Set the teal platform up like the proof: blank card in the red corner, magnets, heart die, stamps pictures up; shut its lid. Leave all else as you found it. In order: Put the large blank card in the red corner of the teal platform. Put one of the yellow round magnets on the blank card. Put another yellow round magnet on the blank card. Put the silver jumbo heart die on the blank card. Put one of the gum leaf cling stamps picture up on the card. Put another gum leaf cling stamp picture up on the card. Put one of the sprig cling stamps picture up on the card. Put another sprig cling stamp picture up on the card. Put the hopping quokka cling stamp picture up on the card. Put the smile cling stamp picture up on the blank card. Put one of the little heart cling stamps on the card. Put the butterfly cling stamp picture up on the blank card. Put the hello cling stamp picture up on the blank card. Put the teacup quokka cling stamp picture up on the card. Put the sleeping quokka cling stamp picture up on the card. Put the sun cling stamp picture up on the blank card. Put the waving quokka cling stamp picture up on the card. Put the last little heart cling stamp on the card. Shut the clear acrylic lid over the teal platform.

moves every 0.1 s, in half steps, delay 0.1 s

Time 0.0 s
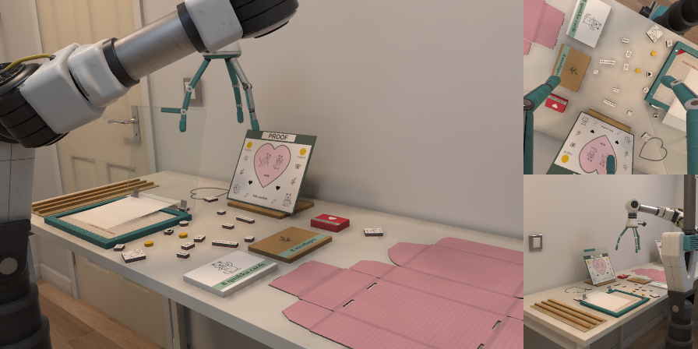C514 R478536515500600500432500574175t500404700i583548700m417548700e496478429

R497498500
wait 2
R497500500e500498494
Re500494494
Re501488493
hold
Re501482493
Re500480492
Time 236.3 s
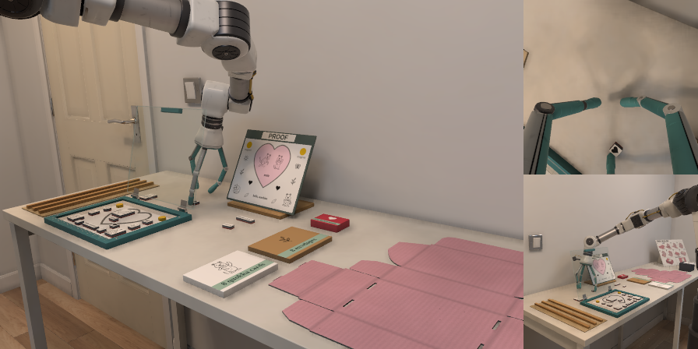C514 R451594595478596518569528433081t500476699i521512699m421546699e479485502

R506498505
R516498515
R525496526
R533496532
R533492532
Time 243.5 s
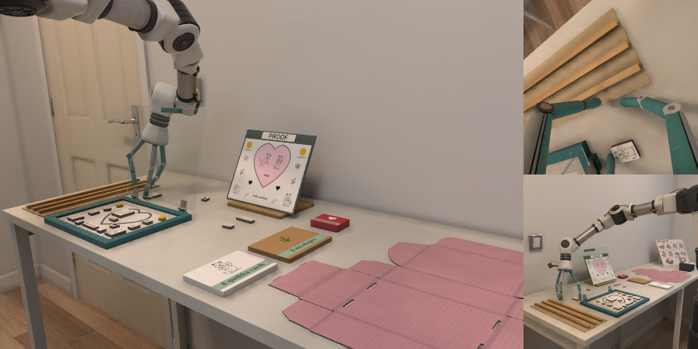C514 R402594618469595502593531481081t500476699i521512699m421546699e445480540

R511496515
hold
hold
R500496497501500499500
hold
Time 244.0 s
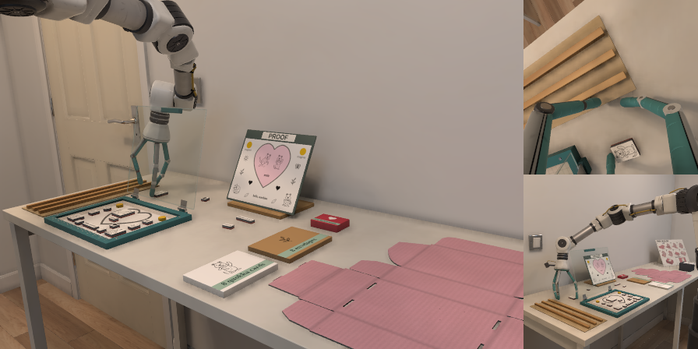C514 R405594621474597503595526482081t500476699i521512699m421546699e443480542

hold
hold
R503498503501500496500
R509498511502500491500
R515498522502500486500
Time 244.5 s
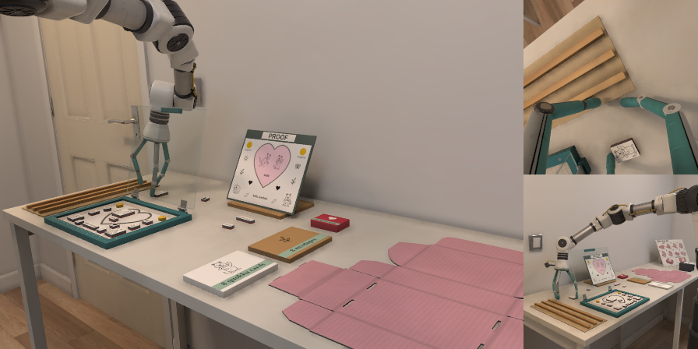C514 R405594621475597503595525482081t500476699i521512699m421546699e443479542

R521498530503502481500e464518516
R525498536503502479500
R525498536504502477500
R521492527503500481500
R514484518502500486500
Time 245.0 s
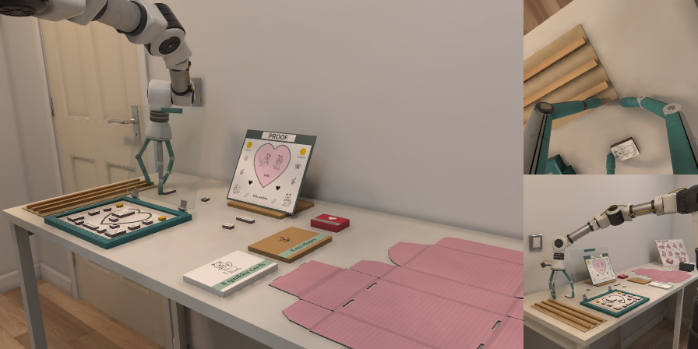C514 R411595628488599505597513481081t500476699i521512699m421546699e435481546

R509470508
R504460501
R503458497
R500462494e512492495
R500474494e508502497
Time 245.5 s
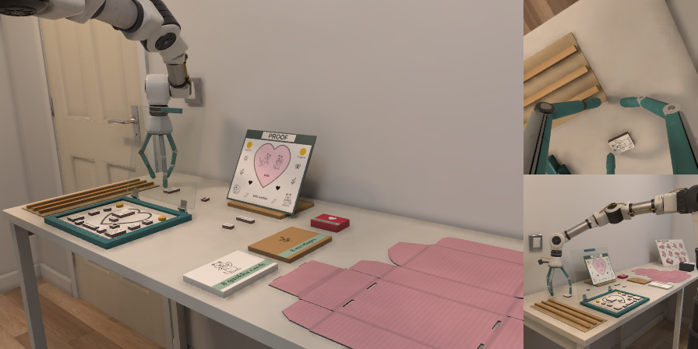C514 R413589630493600506598508481081t500476699i521512699m421546699e436477546

hold
hold
hold
hold
R498496496501498499500t500495500i505503500m505497500
R500496494501496499500m510494500
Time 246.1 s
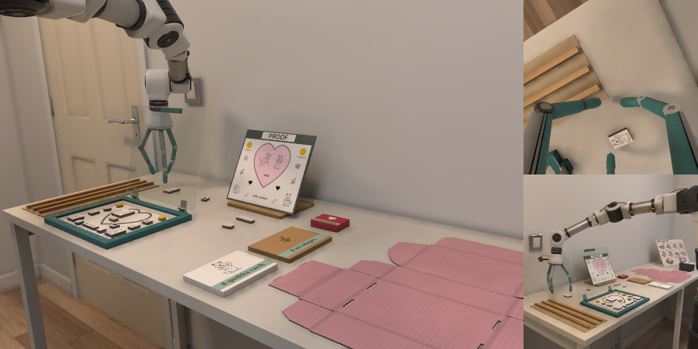C514 R414587630493600506598508481081t500475699i521512699m421546699e437477545

R501496493500492497500i504502500m511494500
R501496490500488497500m510494500
R504496487500484497500m511494500
R503496484500480497500m511494500
R508496483500476497500m511494500
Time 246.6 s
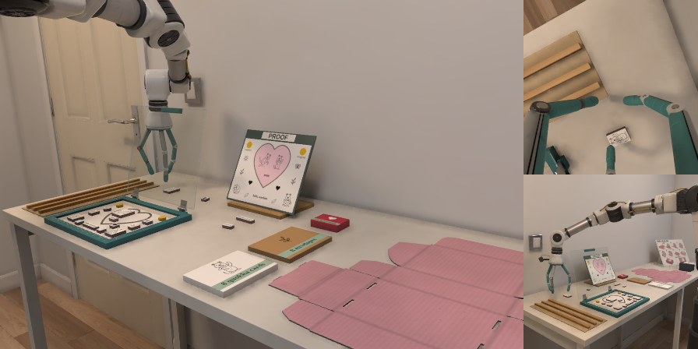C514 R414587629494600505599507489074t500471699i526515700m439535699e438476545

R507494480500472497500m511494500
R510496477501468496500m511494500
R511496475501464496500m510494500
R511496472500460494500m510494500
R514496472498456496500m510494500
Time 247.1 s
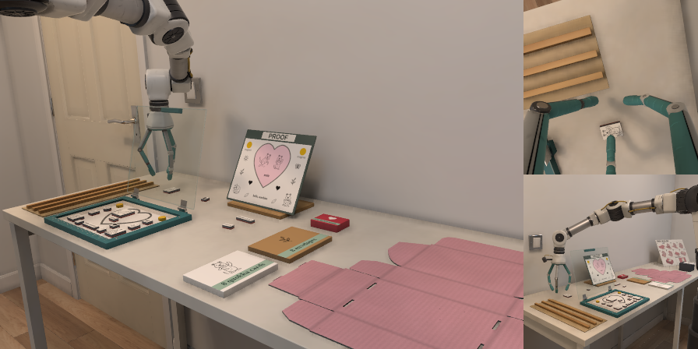C514 R416587626495600505600504508062t500471699i526515700m455527699e441474544

R513496471498454496500m510494500
R513496471498454496500m510494500
R514496470500456494500m510494500
R513496471498456496500t500505499i493496498m505497499
R513496471498456496500t500499500i500500499m501499500
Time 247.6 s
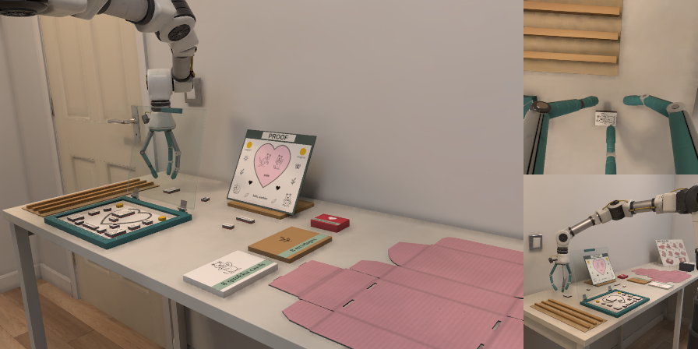C514 R420587620498600503591501541048t500471699i526515699m472516699e446473541

R511496472498458496500t500501500i499500500m502499500
R511496475498462496500t500497500i504502501
R509496478498466496500t500499500m502499500
R509496481497472497500
R508498483497474497500
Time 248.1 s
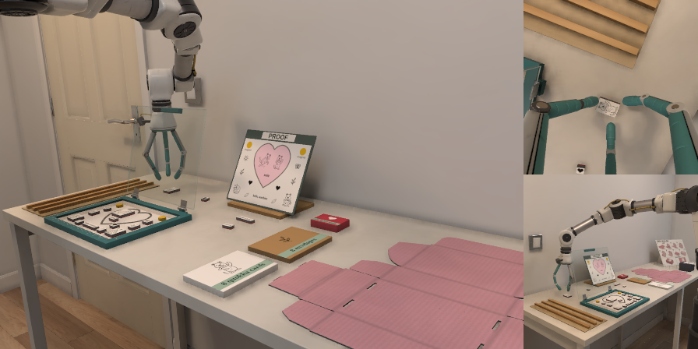C514 R422587615499600501578500563046t500471699i525515699m475515699e449472539

R505502486499480499500
R504506487499484499500
R501508490
R500506494
hold
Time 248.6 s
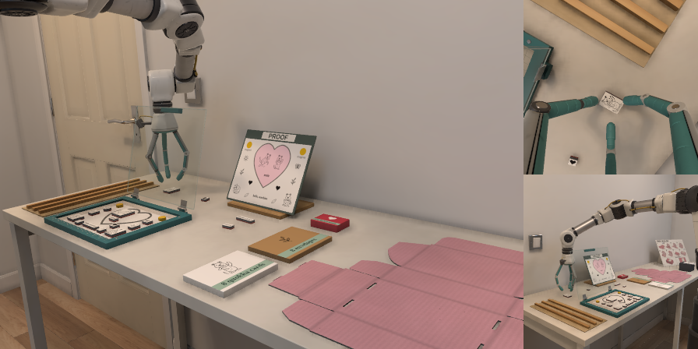C514 R424588613501600500568500574046t500470699i526515699m475515699e450472538

hold
R497498497
hold
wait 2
R500504497
R500512497
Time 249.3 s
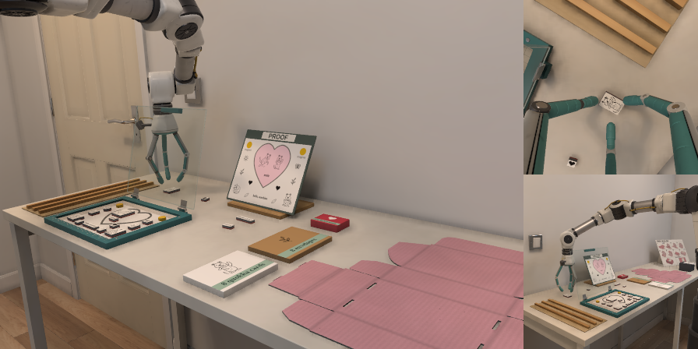C514 R424589613501600500567500574046t500470699i526515699m475515699e450473539

R500524497501500501500
R497532497
R498534496
R498528496
R500516497
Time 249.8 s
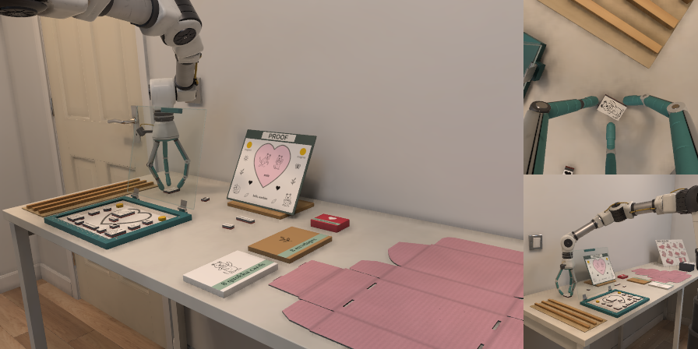C514 R424595613500600500567500574046t500470699i526515699m475515699e449476539

hold
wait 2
R498498496t500502500i498499500m502499500
R498500496t500504500i496498500m504498500
Rt500504500
Rt500504500i496498500m503498500
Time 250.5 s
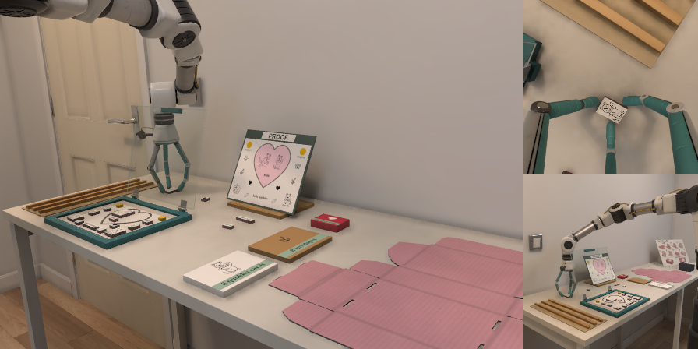C514 R424597613500600500567500574040t500474699i523513699m477513699e448477539

Rt500504500i496498500m503498500
Rt500504500i496498500m503498500
Rt500501500i499499500m500499500
R497494497t500504499i494496498m506496498
R499482499i493496498m507496498e497494503
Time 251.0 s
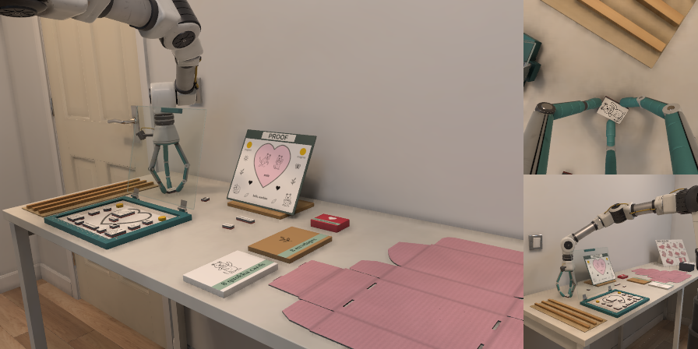C514 R424597613500600500567500574035t500477699i520512700m479512699e448477539

R494464500500504500500t500506499i493496498m508496498e499480504
R480438517500520497500e485470514
R457420536498540496500
R427418563497570492500
R402430576497594489500
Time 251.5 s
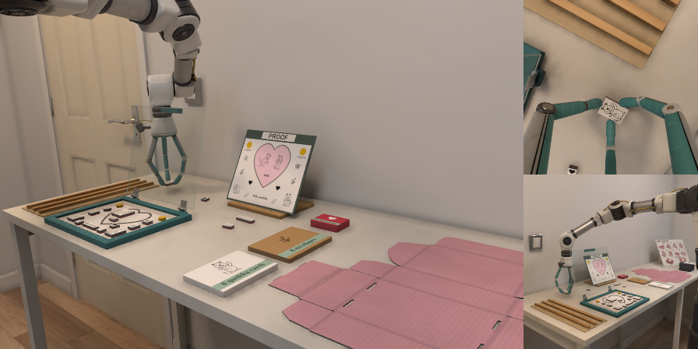C514 R420588617501600500576499564032t500478699i520511699m480512699e443472543

R381446560499610489500
R370456528502616489500
R365464483507620490500
R365470446508622491500
R372476418508622494500
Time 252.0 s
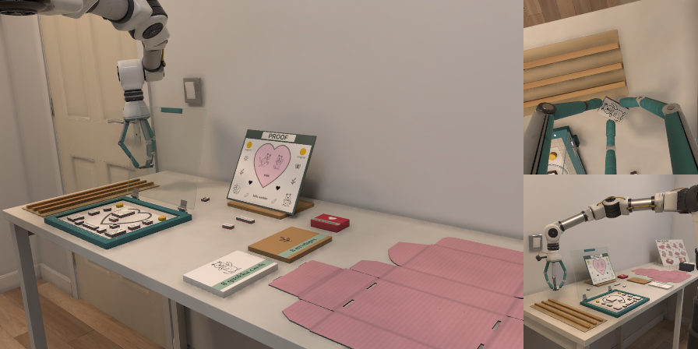C514 R399578625507600496600493501032t500478699i520511699m480512699e426470551

R388480400508622497500e510466498
R423486379508622497500e540478488
R462492363508622497500
R503498350507618498500
R534504345507612498500e609490450
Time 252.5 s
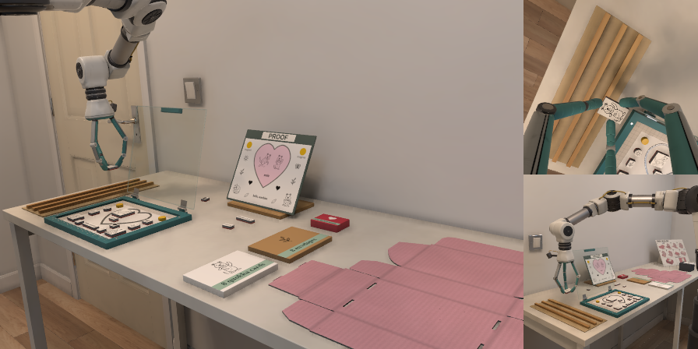C514 R379575605508600497566493425032t500478699i520511699m480512699e429462550

R558510343506604500500i492497498m507497498
R573514347506598503500e632522422
R586518354506592503500e634522408
R595520359506588505500e632522395
R598520362504586504500e625526382
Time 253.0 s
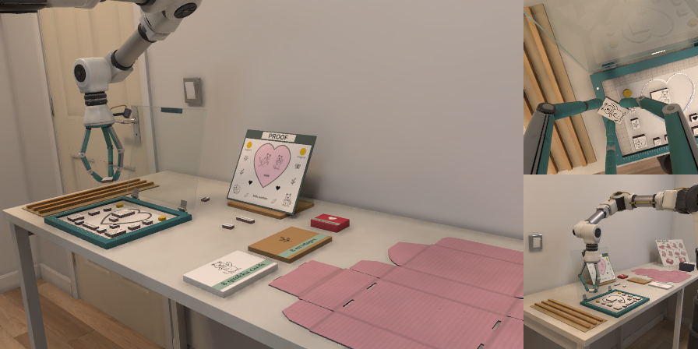C514 R392578572504600498492499400032t500478699i519512699m480512699e459462532

R598522365504582504500e621530369
R588528375504576504500
R578534393503566503500
R553538426500546503500
R529538456499526501500
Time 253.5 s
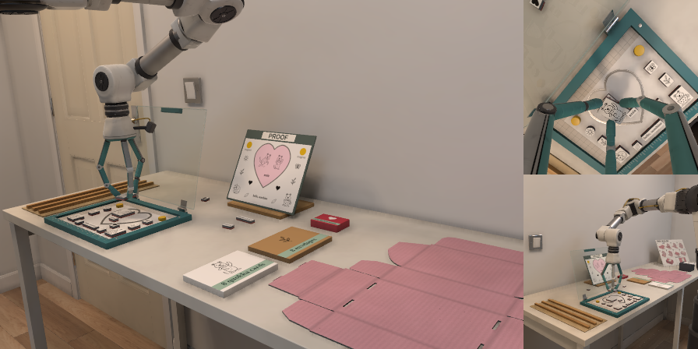C514 R409583549501600501445501417032t500478699i519512699m480512699e476467512

R510528482
R501516493
hold
hold
hold
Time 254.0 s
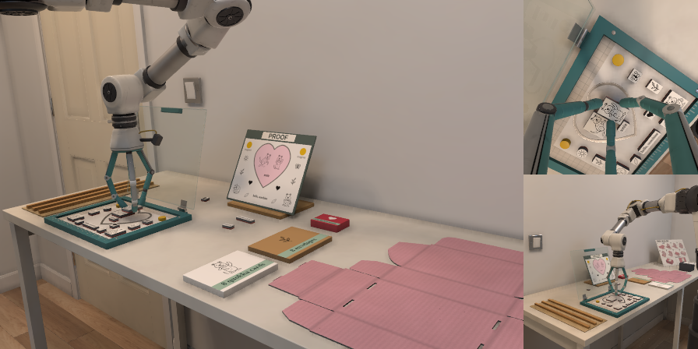C514 R413589543500600500436500423032t500478699i519512699m480512699e479468508

Rm508498498
hold
hold
R497498500
hold
hold
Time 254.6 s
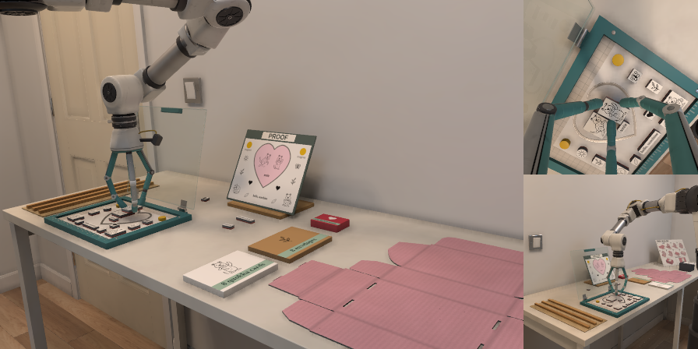C514 R413589543500600500436500423032t500479699i520512699m480513699e479468508

hold
hold
R500506497500508500500
R503514497500512500500
R503522497500512500500
R501524499
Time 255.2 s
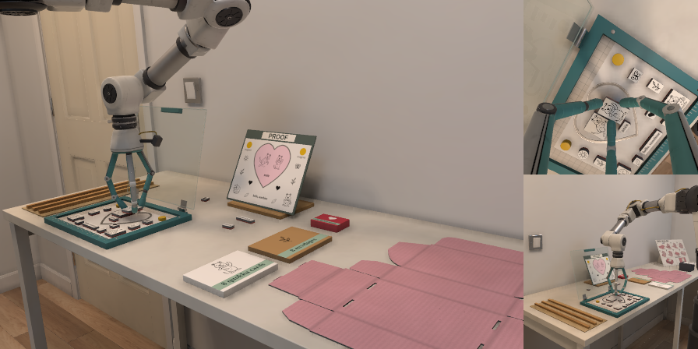C514 R413591543500600500433500426032t500479699i520512699m480513699e478469508

R499520499i492498498m507497498
R497514497
hold
hold
hold
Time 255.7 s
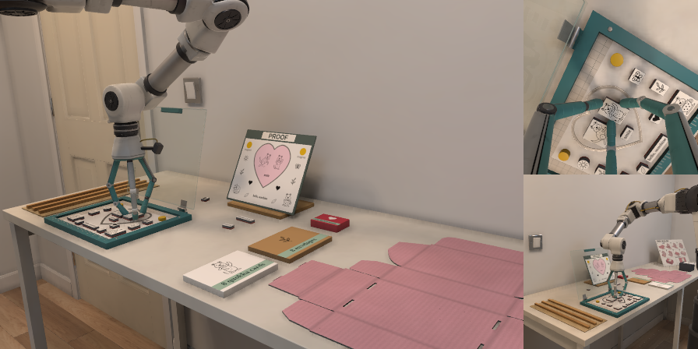C514 R413594543500600500431500427032t500479699i519512699m480513699e477470510

Rt500503499i495498499m505498499
Rt500501500i498499500m502499500
Rt500499500i501500500m499500500
Rt500499500i501501500m499501500
Rt500498500i501501500m498501500
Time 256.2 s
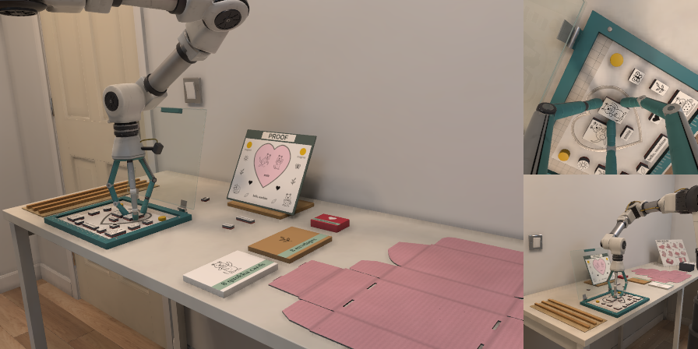C514 R413594543500600500431500427035t500478699i521513700m479513699e477470510

Rt500498500m498501500
hold
Rm498501500
R500496497m498501500
R500484497m498501500
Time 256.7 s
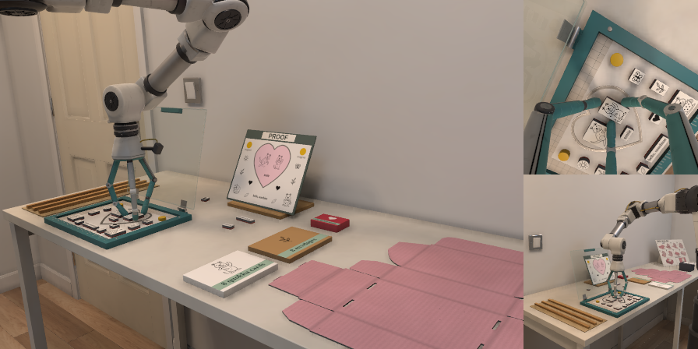C514 R413594543500600500431500427038t500476700i522513700m477514699e477470510

R504466496500496500500m499501500
R523444483500484500500t500498500m501499501
R552432469499466501500i501500500
R588438450496444502500
R616450437496424502500
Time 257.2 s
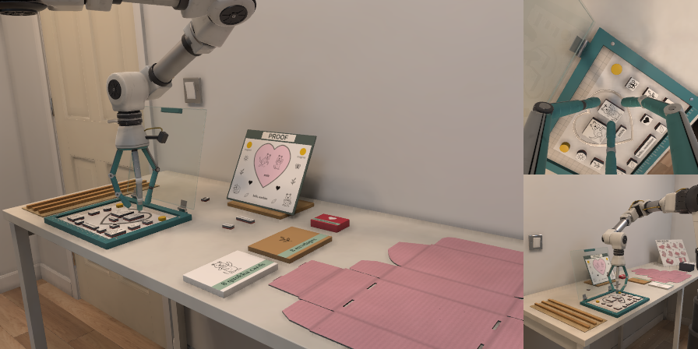C514 R418586541499600500440499420040t500474700i522513700m477514700e482468502

R634466429495412503500
R642474426495406503500e538504311
R646478427493404505500
R645476437495404506500
R644474465493408510500e501498391
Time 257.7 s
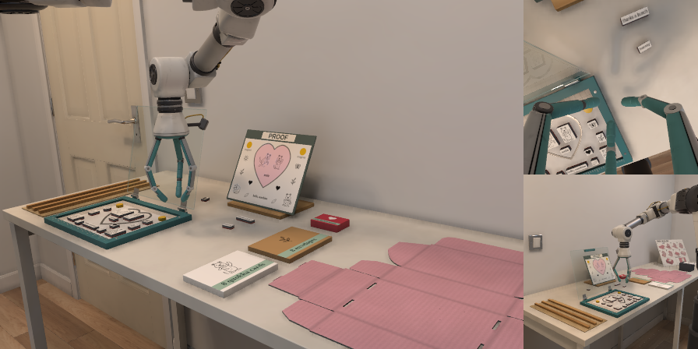C514 R449579526498600495504495400040t500474700i522514700m478514700e492468460

R639470501494412513500e500496441
R627466541494424516500e500500500
R609464574495432517500e501502547
R586462602498434517500e500502584
R561464617501428517500e497498608
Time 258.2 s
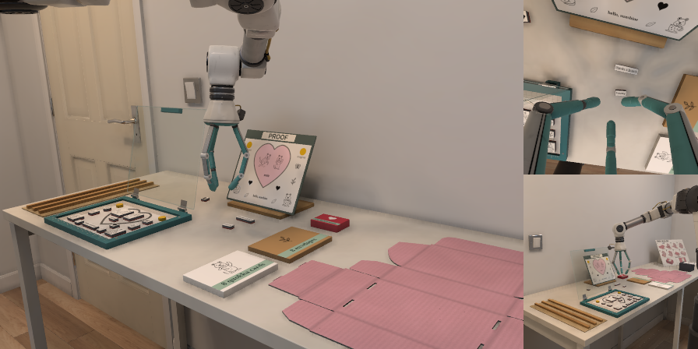C514 R474573532491599488555495417040t500474700i522514700m478514700e492468459

R526464626505420515500e491494621
R493466628509412514500e484492620
R461470627515410511500
R441478622517412508500
R430498617519422503500
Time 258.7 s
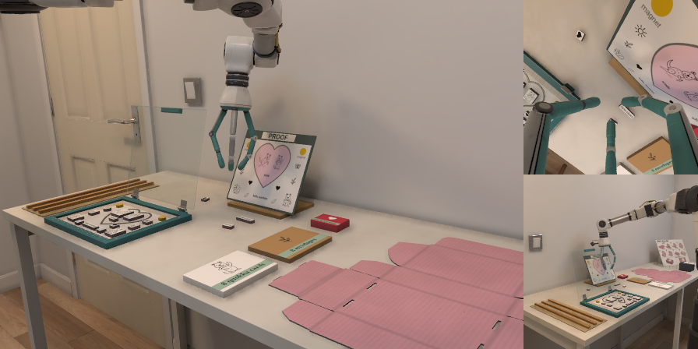C514 R476567556488598487590505457040t500474700i522514700m478514700e490467478

R424522609518436498500
R426550597518458492500
R428572583516476488500
R436586571515492486500
R442588558514498488500e455514583
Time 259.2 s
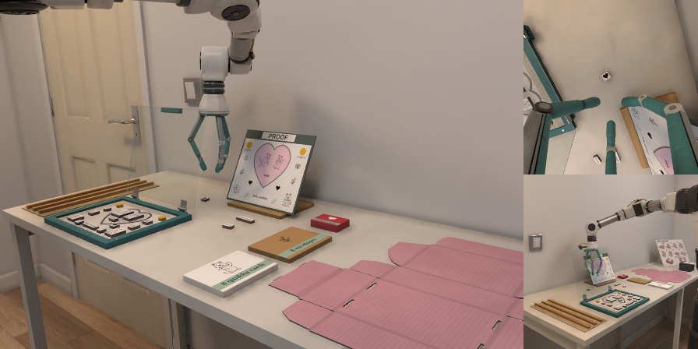C514 R462575578495600495600504492040t500474700i522514700m478513700e483466499

R458576540511502491500e464518561
R476556521e475516540
R489532506e486512522
R496514499e495508506
Re497504503
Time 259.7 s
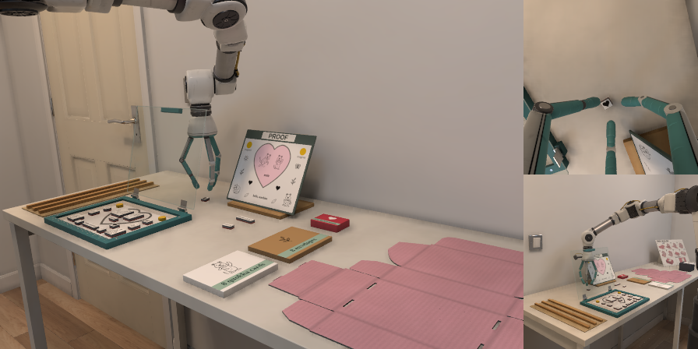C514 R455589586500600500600500492040t500474700i522514700m478513700e476469512

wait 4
R498496496
hold
hold
R498502496500498500500i499499500m501499500
R498512496500496500500t500505499i494496498m507496498
R498524496t500502500i498498500m502498500
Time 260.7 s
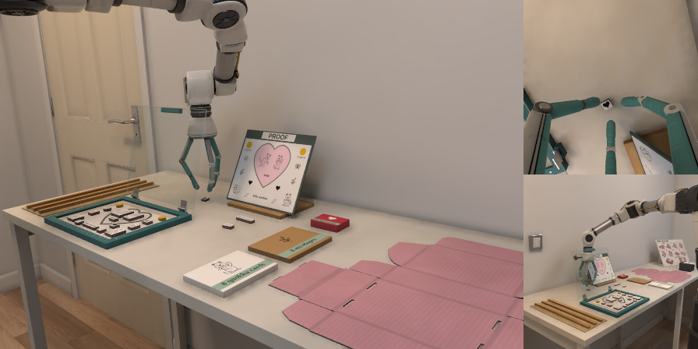C514 R455590586500600500600500493036t500475699i521512699m480512699e476469512

R497532497500494500500t500502500i498498500m502498500
R497532497t500505499i494496499m506496499
R497528497t500501500i499499500m502499500
Rt500505499i494497498m505497498
Rt500499501i503502501m496502501
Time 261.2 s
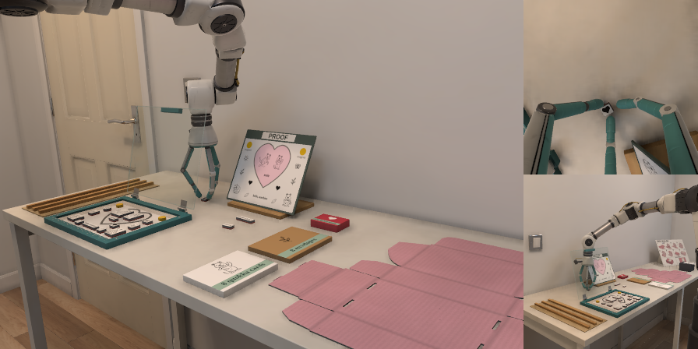C514 R455596586500600500600500495024t500480699i516509699m485508699e474472514

hold
hold
R500498497t500502500i498499500m502499500
R500500497t500505500i496498500m505498500
Rt500505500i496498500
R497498497t500505500i496498500m504498500
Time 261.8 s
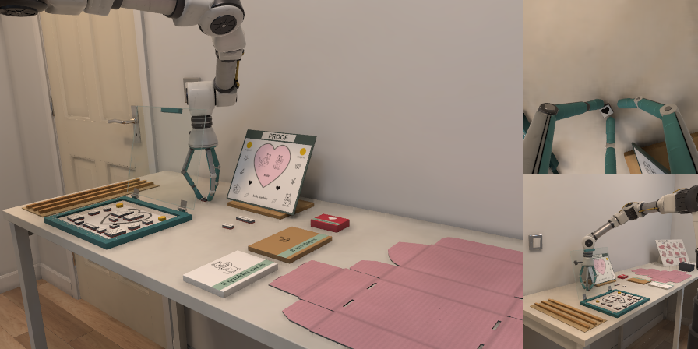C514 R455597586500600500600500495024t500482699i516509699m484509699e474472514

Rt500505500i496498500m504497500
Rt500500499i496498500m500499500
Rt500499499i496498500
Rt500499500i496498500
Rt500499500i496497500
